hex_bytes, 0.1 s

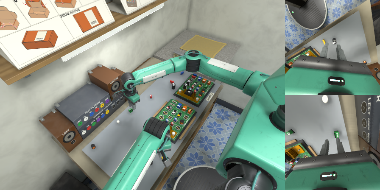R -96 790 648, 1 100 -1, -66 2 75, 25. L 26 699 297, 0 100 0, -98 0 -18, 29. Base. Camera 867, -3 73 68, 100 4 0

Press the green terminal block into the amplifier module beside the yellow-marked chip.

80181F82C7F18067E9C55800800800800800800BD6800800800
